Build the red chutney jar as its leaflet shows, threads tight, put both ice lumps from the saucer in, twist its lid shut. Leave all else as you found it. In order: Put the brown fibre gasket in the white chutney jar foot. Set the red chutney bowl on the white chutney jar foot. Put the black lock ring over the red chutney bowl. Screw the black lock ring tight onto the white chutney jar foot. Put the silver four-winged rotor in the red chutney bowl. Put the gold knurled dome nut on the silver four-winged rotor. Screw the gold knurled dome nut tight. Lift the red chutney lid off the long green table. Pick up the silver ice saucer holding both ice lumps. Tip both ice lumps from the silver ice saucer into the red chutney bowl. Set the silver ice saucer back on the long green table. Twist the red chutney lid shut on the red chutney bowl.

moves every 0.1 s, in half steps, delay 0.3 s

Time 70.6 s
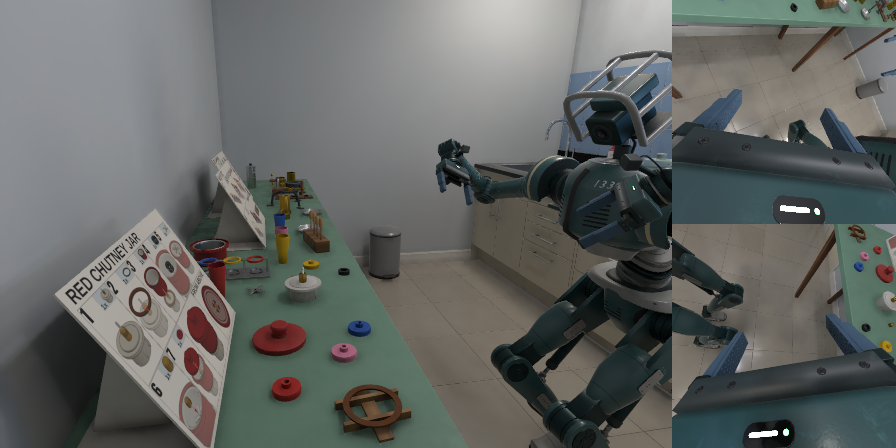C516 R600567567495565424415457469110e654577640 L626557444442564551543471586110e696576381

hold
R500498500 L500496500
R500488500e500488500 L500488500e500488500
R500478500e500476500 L500478500e500478500
R500468500e500466500 L500468500e500470500
R500458500e498460500 L500460500e500458500
R500448500e498452502 L500450500e500446498
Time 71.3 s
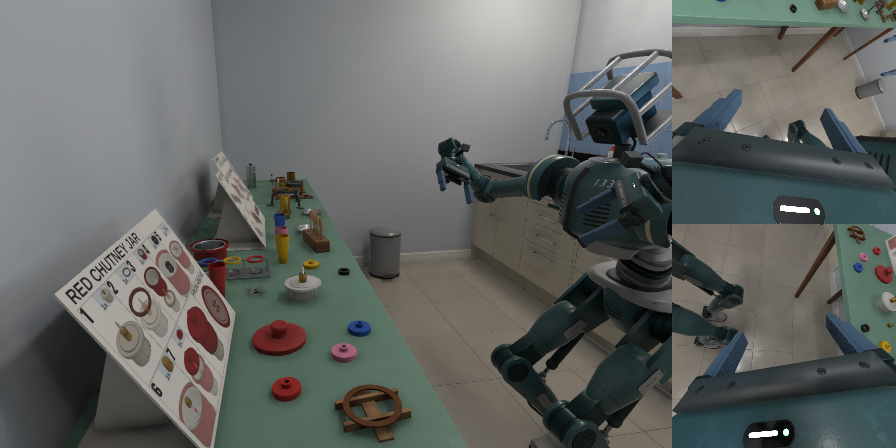C516 R600565567495565424415457469110e654576640 L626555444442564551543471586110e696575381

R500450500e498452502 L500450500e500448498
R500456500e500458500 L500456500e500456500
R500458500e500458500 L500456500e500458500
R500456500e500456500 L500456500e500456500
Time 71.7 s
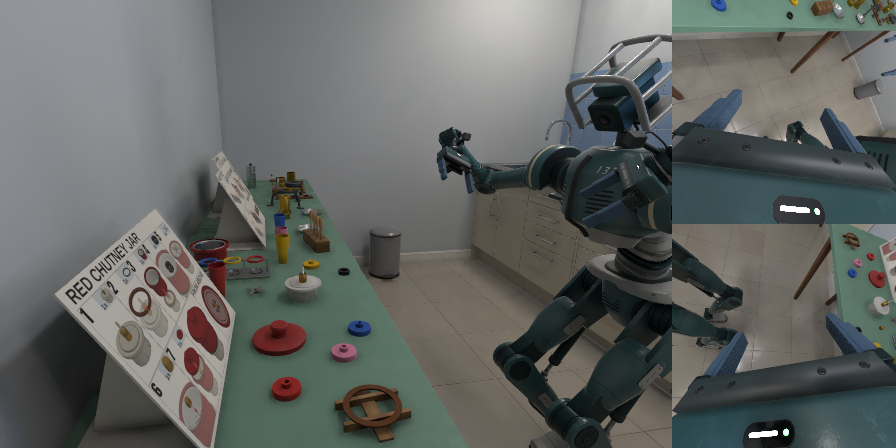C516 R600555567495565424415457469110e654567640 L626545444442564551543471586110e696565380

R500456500e500456500 L500456500e500456500
R500458500e500458500 L500458500e500458500
R500460500e500460500 L500460500e500462500
R500460500e500460500 L500460500e500460500
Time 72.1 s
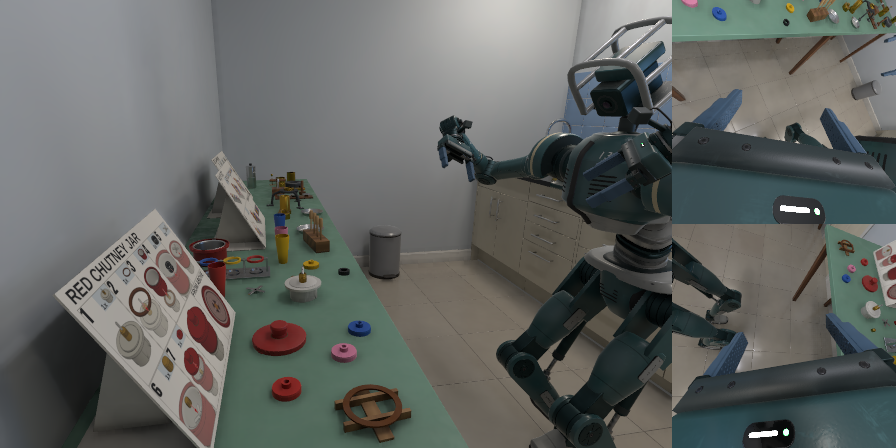C516 R600545567495565424415457469110e654555640 L626534444442564551543471586110e696553380

R500460500e500460500 L500462500e500462500
R500464500e500464500 L500464500e500464500
R500466500e500466500 L500466500e500466500
R500468500e500466500 L500466500e500468500
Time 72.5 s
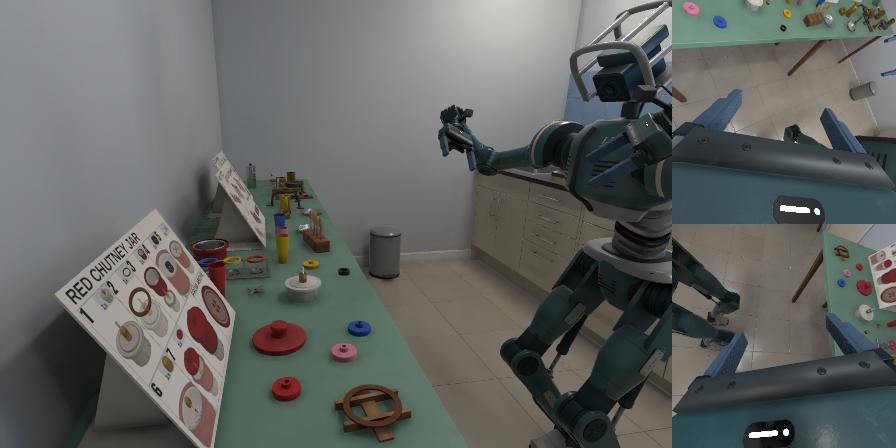C516 R600537567495565424415457469110e654548640 L626526444442564551543471586110e696546380

R500466500e500466500 L500466500e500466500
R500464500e500466500 L500466500e500466500
R500466500e500466500 L500466500e500466500
R500468500e500466500 L500466500e500468500
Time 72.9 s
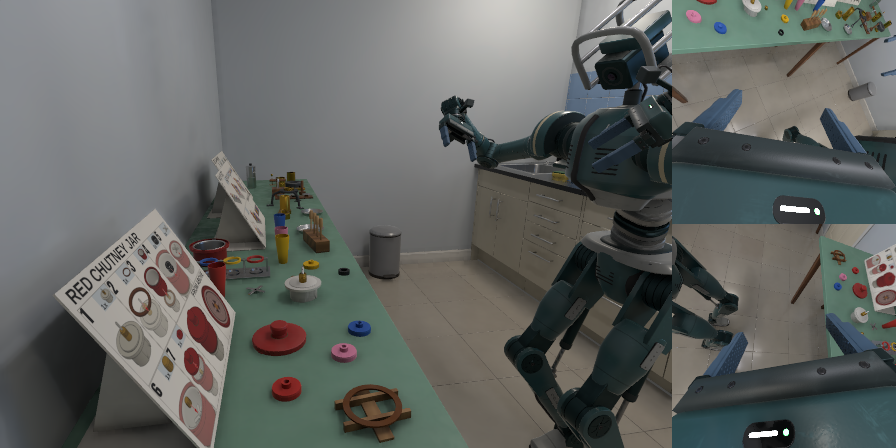C516 R600529567495565424415457469110e654539640 L626518444442564551543471586110e696537380

R500468500e500466500 L500466500e500468502
R500466500e500466498 L500468500e500470502
R500472500e502470498 L500474500e499478504
R500482500e502480498 L500482500e499486504
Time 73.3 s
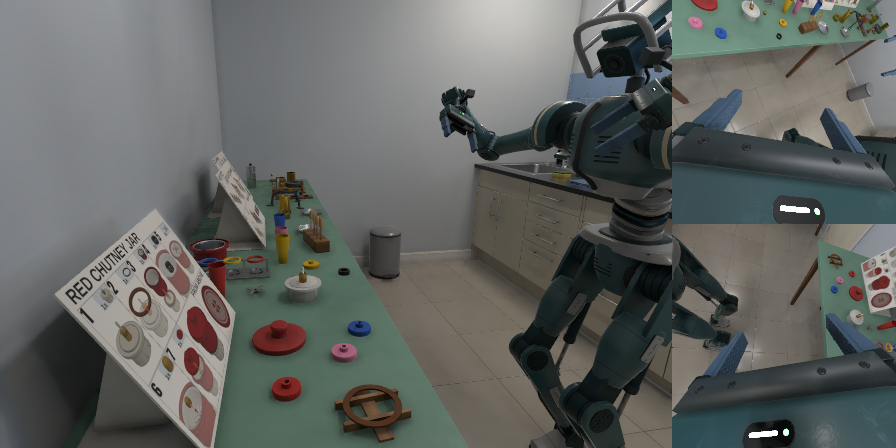C516 R600522567495565424415457469110e654533640 L626511444442564551543471586110e696531380

Re502492500
hold
hold
hold
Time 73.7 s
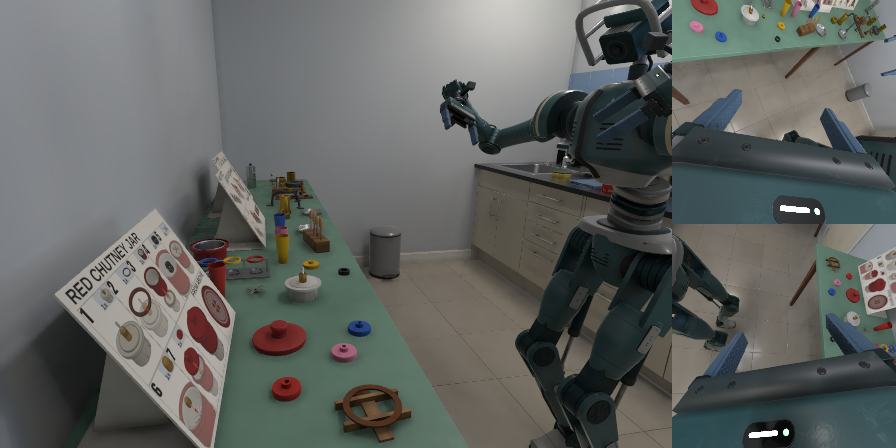C516 R600517567495565424415457469110e654527640 L626507444442564551543471586110e696526381

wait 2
L499498504502502500500
L500494514504508503500
L499490526507516507500
L500482536510522510500
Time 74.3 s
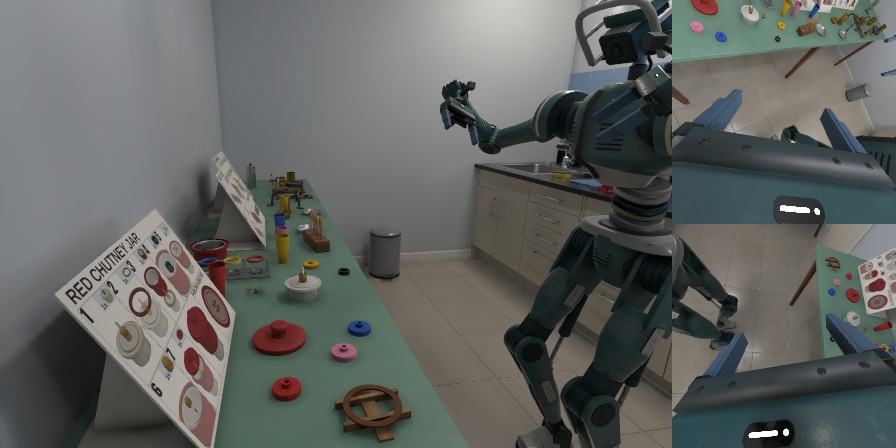C516 R600517567495565424415457469110e654527640 L626507444442564551543471585110e696526381

L500474545514528515500
L503466553519532518500
L504456560525536523500
L504446560530536526500e486504502
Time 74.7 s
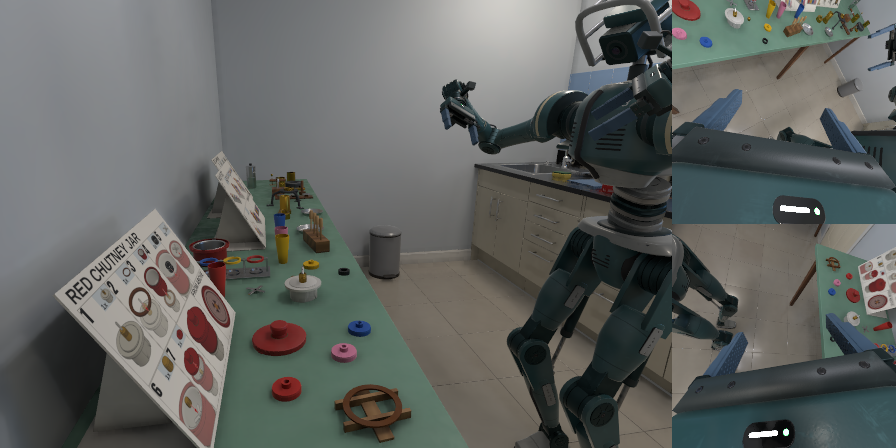C516 R600517567495565424415457469110e654527640 L626504450446558562555469577110e695526380

L504436558536534529500e486502502
L501424553541530532500e484500501
L495416542545524532500e477502502
L485410528549516533500e475502504
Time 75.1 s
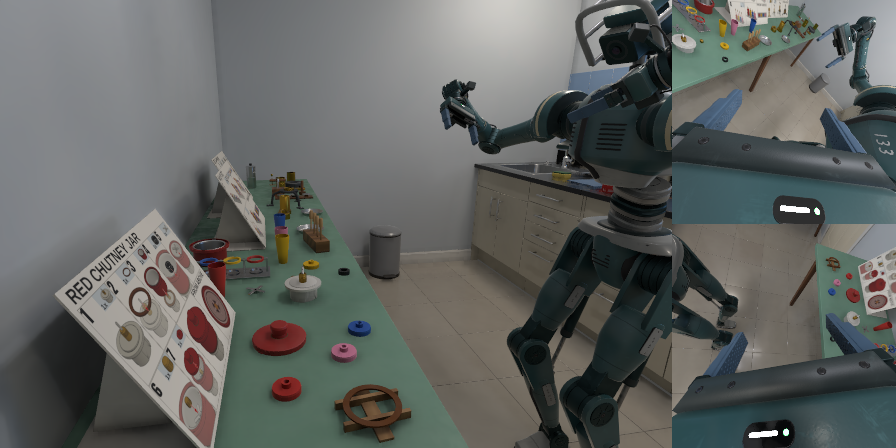C516 R600517567495565424415457469110e654527640 L627494463457535583578468554110e692526381

L471408515553506532500e477500502
L456412498554494528500e477500502
L438420483551482521500e475498502
L420438470546472514500e475494502
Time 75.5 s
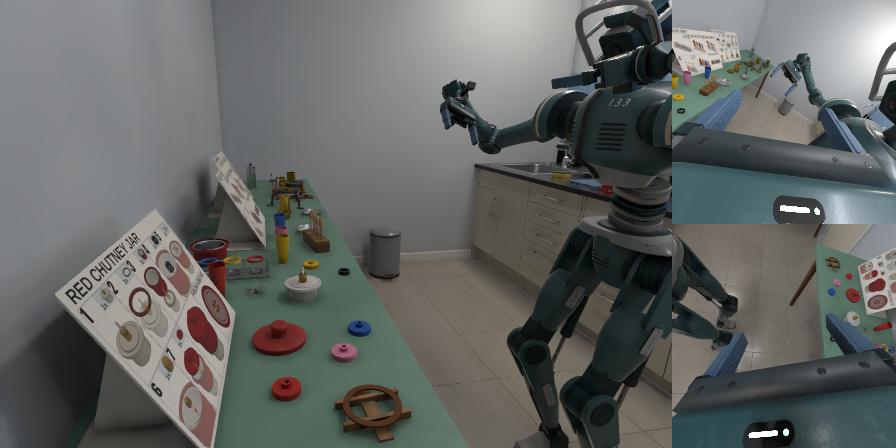C516 R600517567495565424415457469110e654527640 L626478470466501594591474533110e688526381

L404460459539462507500e477492502
L391488451531452497500e477492502
L381516447521446485500
L379546447510444475500e477488502
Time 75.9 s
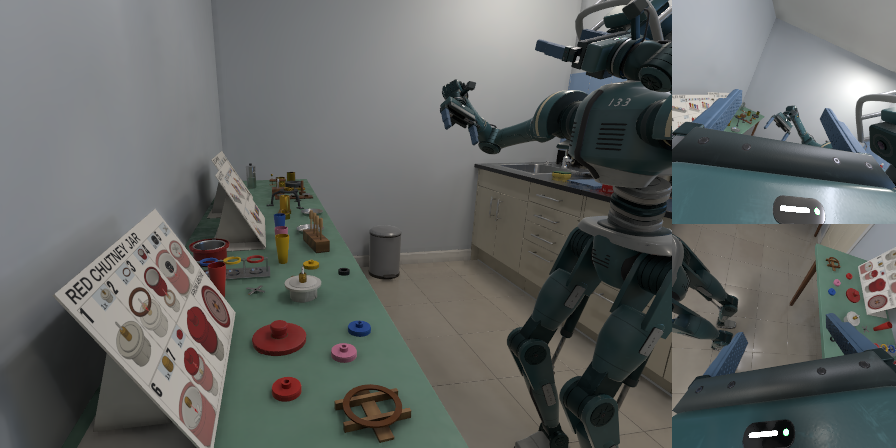C516 R600517567495565424415457469110e654527640 L610460466457459580590477537110e681524381

L385572448497444469500e477488504
L395600451486446461500e480486501
L410622456475452455500e479484502
L430632459470460452500e484484501
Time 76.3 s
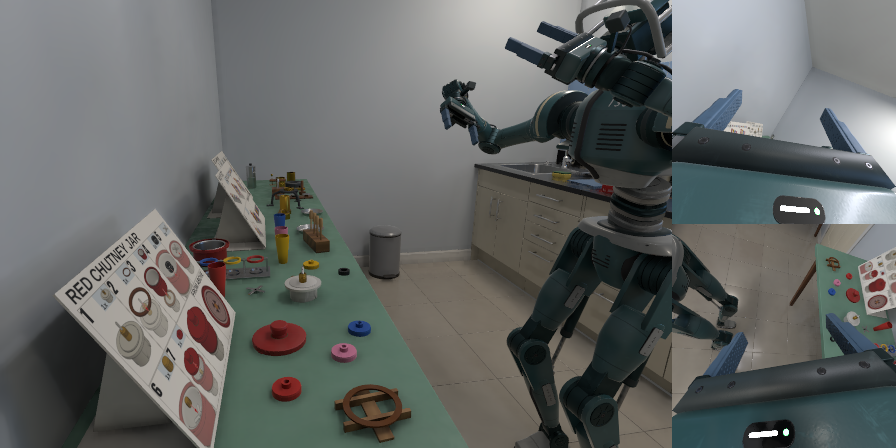C516 R600517567495565424415457469110e654527640 L585466454425458551566461564110e676522382

R500500500 L452638461464466449500e483484503
L472636465460474448500
L489626470460482450500
L501616472463486453500
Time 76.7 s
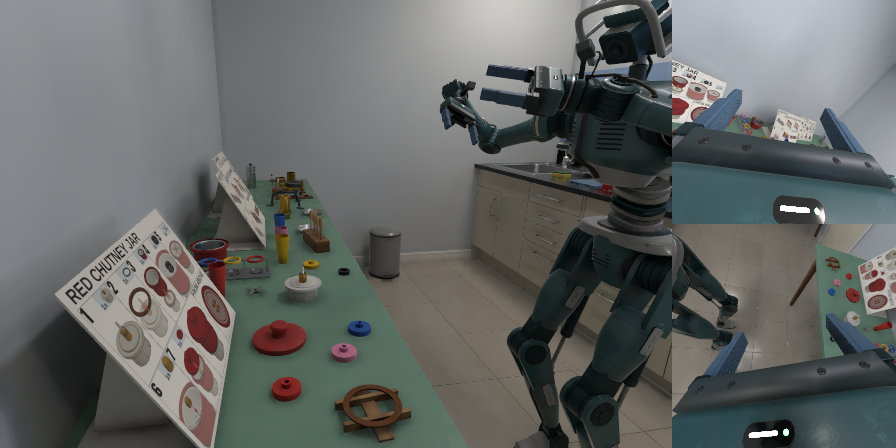C516 R600517567495565424415457469110e654527640 L569488446405488529531459586110e673519382

L511602473467492458500e489486502
L518586477470496460500e492484501
L520568481475498467500e494488499
L517552487482500475500e494494501
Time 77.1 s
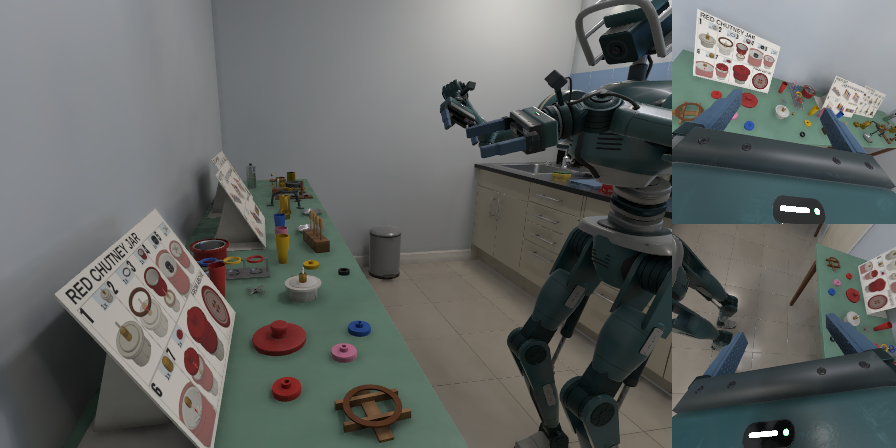C516 R600517567495565424415457469110e654527640 L566519438407534510503482598110e670516383

L512536490487500481500e496494499
L507518493493500491500e495496503
L504506499
hold
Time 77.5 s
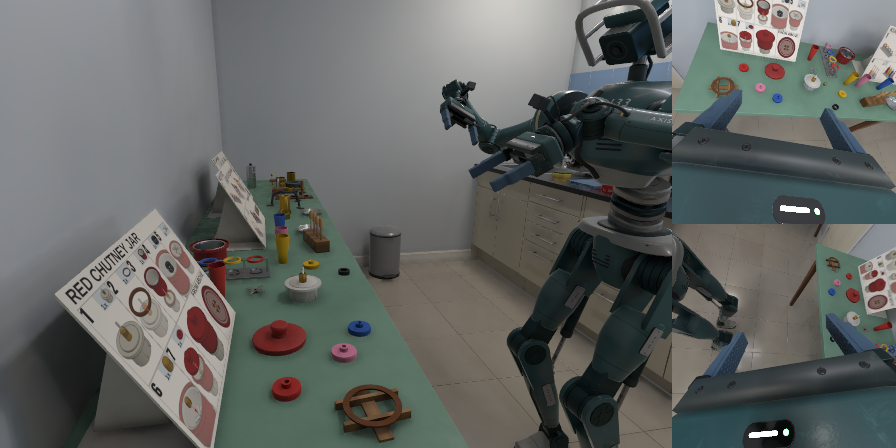C516 R600517567495565424415457469110e654527640 L569532435416554502500497600110e669514383

L500500500
hold
hold
hold
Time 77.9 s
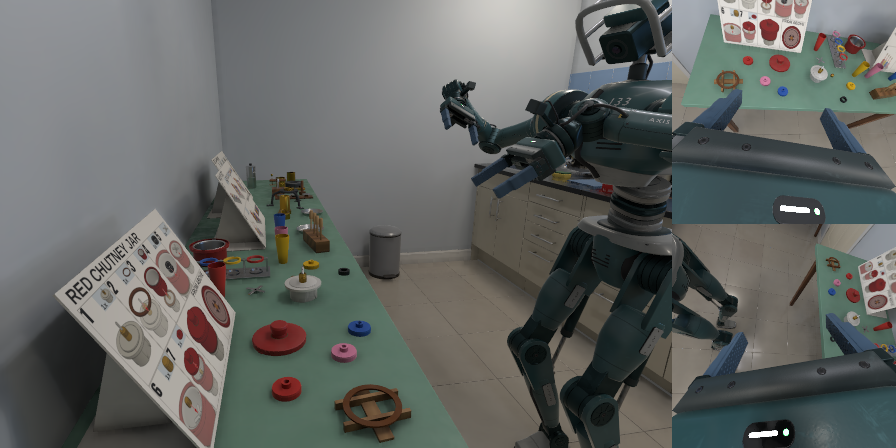C516 R600517567495565424415457469110e654527640 L570534434418557501500500600110e669514383

R500498498
R499496494496498501500
R501490484491496503500e498502500
R501482474486496502500e496500499
R500472464479494502500e494498499
R502462456471492503500e490500496
R503454450465492502500e490500496
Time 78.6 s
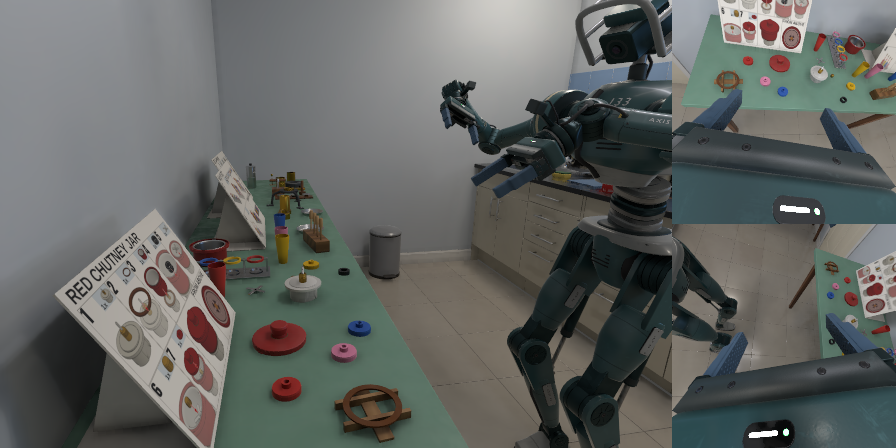C516 R600516565495563422416456469110e654527640 L570534434418557501500500600110e669514383

R501446447461494501500e490500496
R497436447457496501500e489498496
R495428448454498498500e487498496
R488420451450502497500e487498496
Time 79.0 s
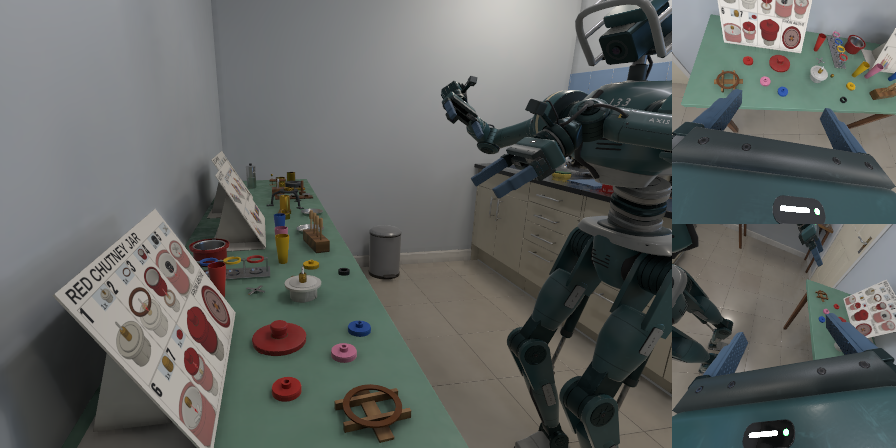C516 R601507555499543410418448476110e652526639 L570534434418557501500500600110e669514383

R481418458446506493500e489498496
R471416467447510489500e487496496
R458420474449516487500e485494495
R446430483450522483500e487496496
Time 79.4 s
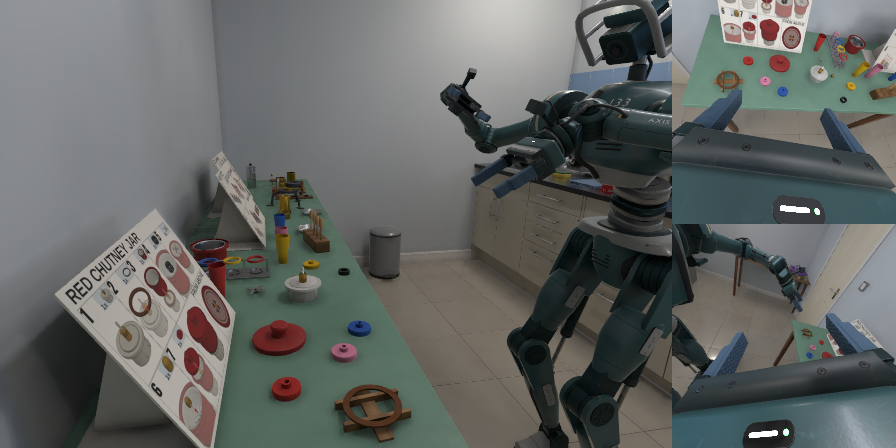C516 R599491544500510400418443495110e649526638 L570534434418557501500500600110e669514383

R432442492453526476500e483494493
R423458499460532471500e483492493
R412478505469536468500e483492493
R409502509476538465500e483490493
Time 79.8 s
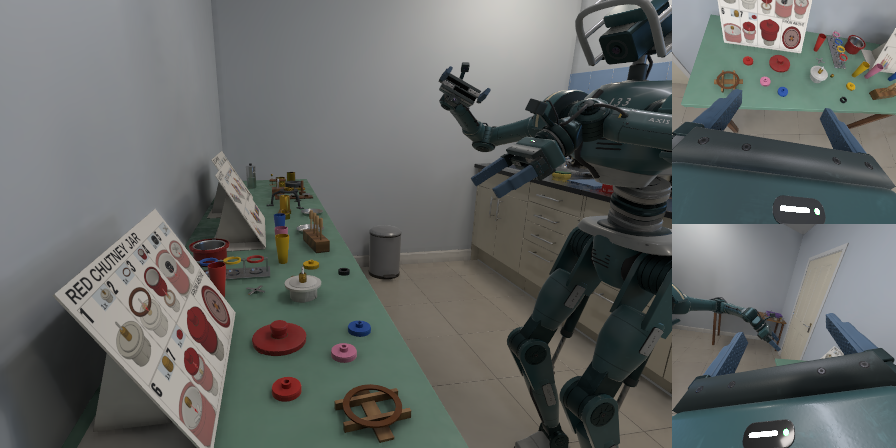C516 R591477539489477403414454521110e646525637 L570534434418557501500500600110e669514383

R407524512483540460500
R409548513491540456500
R416566514500540455500e485488493
R428584516506538452500e485488493
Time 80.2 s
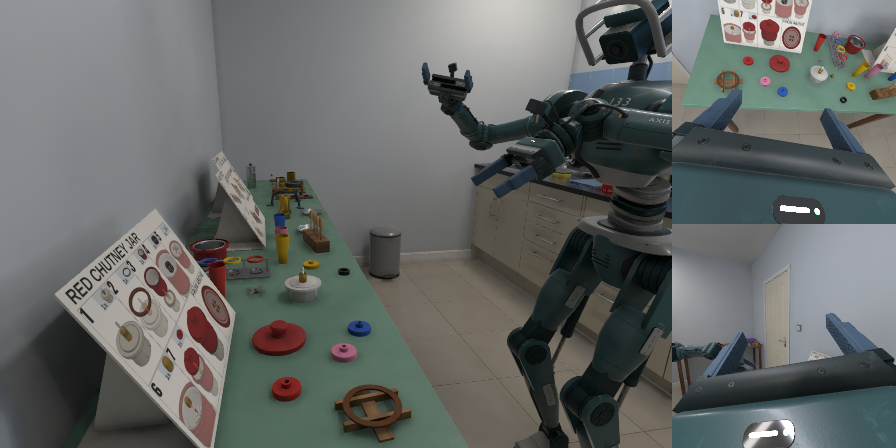C516 R573472540458461418416483551110e642523636 L570534434418557501500500600110e669514383

R440600516514536452500e485488493
R456606519518532454500
R472608522522528455500
R484606524526526456500
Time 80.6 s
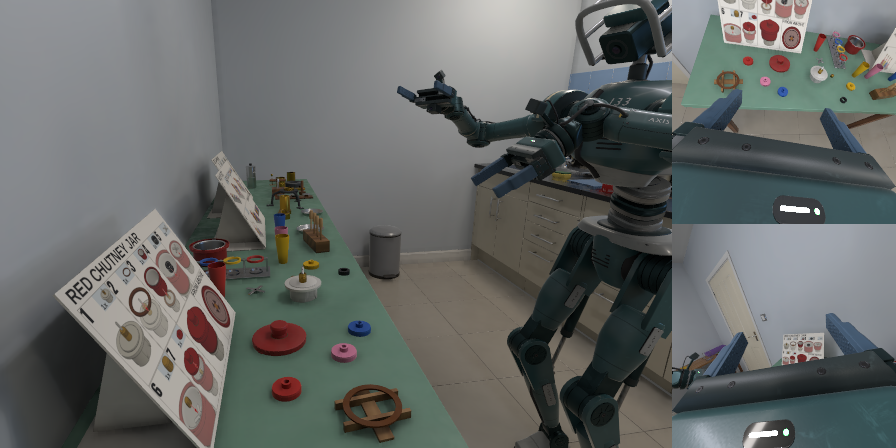C516 R553488543423483438436511576110e638519634 L570534434418557501500500600110e669514383

R496600524527522460500
R504592523527518464500
R512582524526514468500e492486497
R516568525526510470500
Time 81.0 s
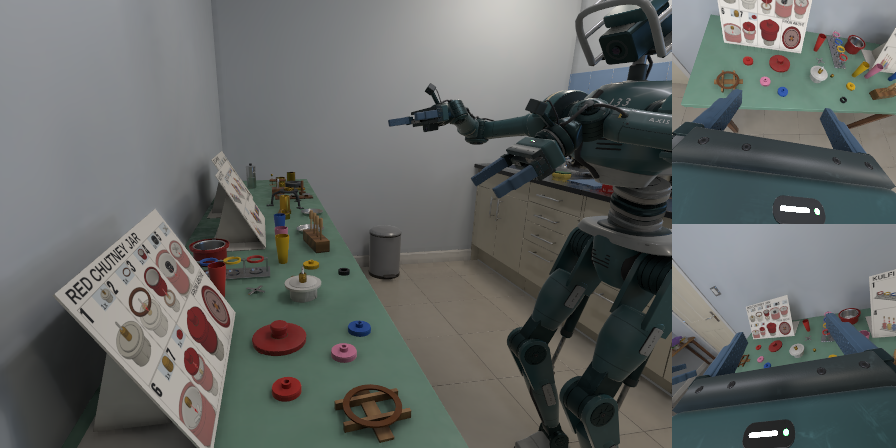C516 R548508548413515453456515588110e636517633 L570534434418557501500500600110e669514383

R516556523523508475500
R515546519518506481500
R514534515513504484500
R510522510508504489500
